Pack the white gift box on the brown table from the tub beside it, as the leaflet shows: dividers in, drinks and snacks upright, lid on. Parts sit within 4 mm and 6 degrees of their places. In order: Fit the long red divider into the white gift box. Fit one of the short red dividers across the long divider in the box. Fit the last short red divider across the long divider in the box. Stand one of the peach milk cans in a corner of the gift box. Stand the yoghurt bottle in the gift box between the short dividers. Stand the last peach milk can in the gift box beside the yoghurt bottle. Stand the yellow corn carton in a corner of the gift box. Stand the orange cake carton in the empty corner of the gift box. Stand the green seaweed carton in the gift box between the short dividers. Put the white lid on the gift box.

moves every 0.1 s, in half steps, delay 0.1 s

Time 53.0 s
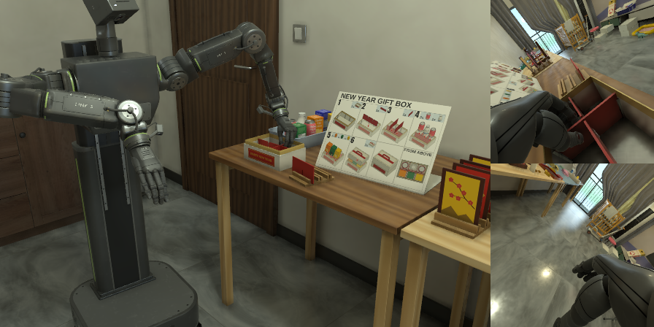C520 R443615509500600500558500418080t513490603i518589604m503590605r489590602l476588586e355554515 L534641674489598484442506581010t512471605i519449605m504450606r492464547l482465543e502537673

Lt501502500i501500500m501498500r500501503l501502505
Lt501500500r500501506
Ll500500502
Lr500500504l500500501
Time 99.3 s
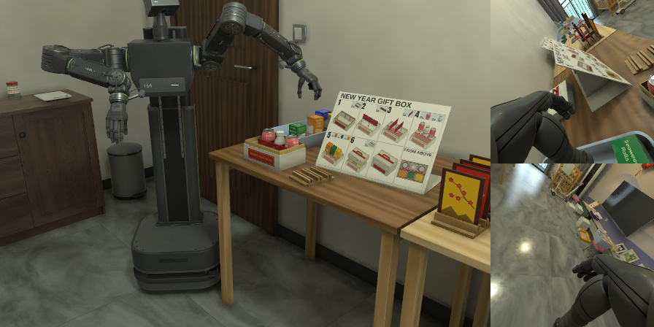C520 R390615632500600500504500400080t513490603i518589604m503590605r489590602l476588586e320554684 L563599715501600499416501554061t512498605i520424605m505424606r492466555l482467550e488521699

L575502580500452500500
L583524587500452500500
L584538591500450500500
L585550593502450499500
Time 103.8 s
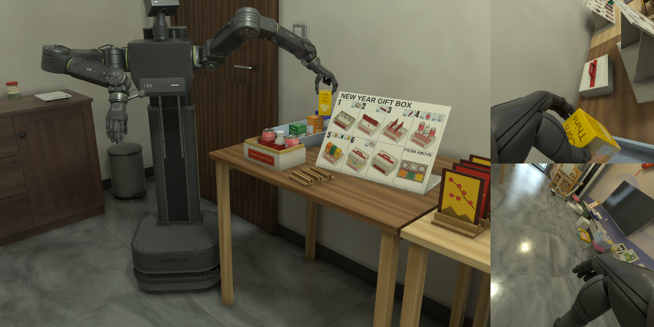C520 R390615632500600500504500400080t513490603i518589604m503590605r489590602l476588586e320554684 L581599728501600500401501516047t513492604i520432605m505432605r491465547l482466543e501526704

L413492390500536500500
L413494390500534500500
L413498388498534501500
L413500388499534503500
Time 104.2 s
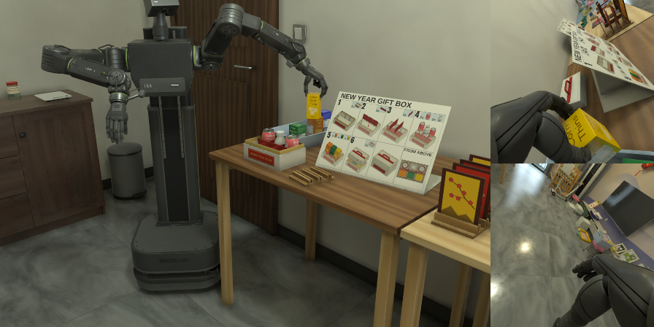C520 R390615632500600500504500400080t513490603i518589604m503590605r489590602l476588586e320554684 L567598709501600500407501536047t513492604i520432605m505432605r491465547l482466543e486522697

L413502388499534503500
L413502390501532502500e421496486
L413506390500532500500e434478504
L414506392498532501500e452458525
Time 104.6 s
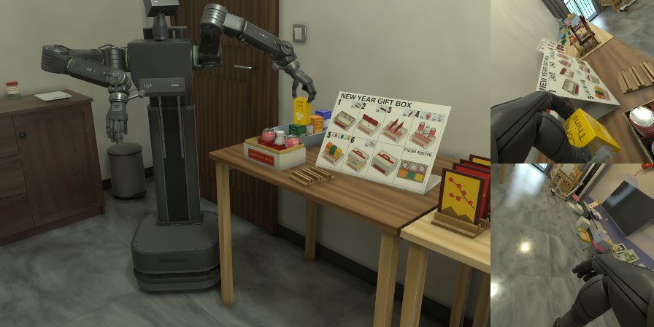C520 R390615632500600500504500400080t513490603i518589604m503590605r489590602l476588586e320553684 L553598690500600501416500554047t513492604i520432605m505432605r491465547l482466543e471522693

L416508391498532501500e471448538
L416508391498530501500e488450541
L420508394498528501500e502456537
L432508410498524501500e511468528
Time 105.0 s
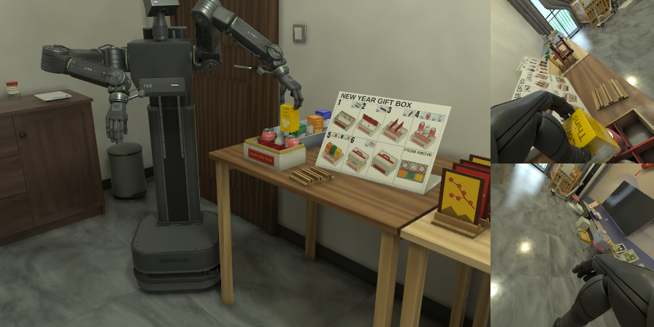C520 R390615632500600500504500400080t513490603i518589604m503590605r489590602l476588586e320553684 L538600670501600500427500568047t513492604i520432605m505432605r491465547l482466543e464514698

L446506432498520501500e516480521
L469504462e514490511
hold
hold
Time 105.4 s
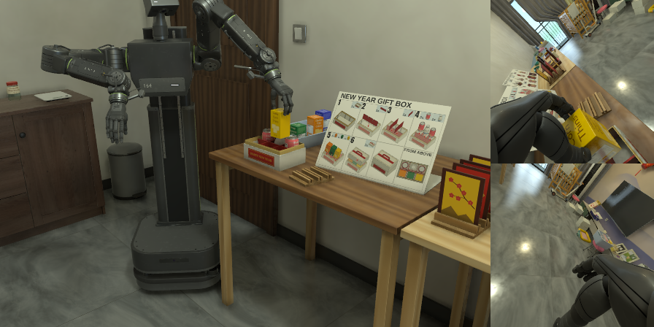C520 R390615632500600500504500400080t513490603i518589604m503590605r489590602l476588586e320553684 L530601659500600500434500575047t513492604i520432605m505432605r491465547l482466543e465510702

hold
hold
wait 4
L500516504500504500500
L500534504500506500500
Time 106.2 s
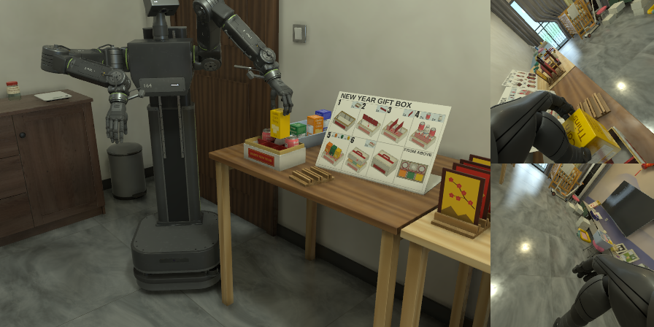C520 R390615632500600500504500400080t513490603i518589604m503590605r489590602l476588586e320553684 L530601659500600500435500576047t513492604i520432605m505432605r491465547l482466543e466510702

L499558503
L499572503
L499584503
L499588503
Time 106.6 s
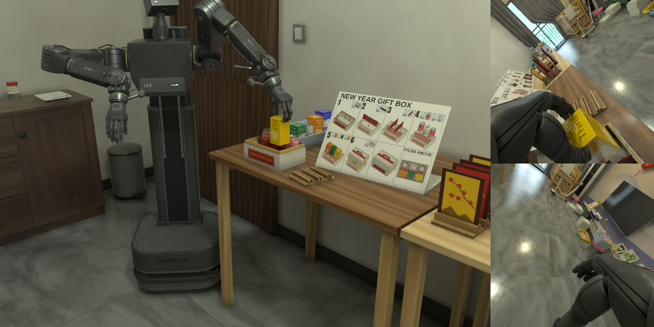C520 R390615632500600500504500400080t513490603i518589604m503590605r489590602l476588586e320553684 L530610659500600500437500577047t513492604i520432605m505432605r491465547l482466543e466515697

L499586503
L499578503
L499562503
L499544503t500492500i500503500m500504500r500499500l500499500
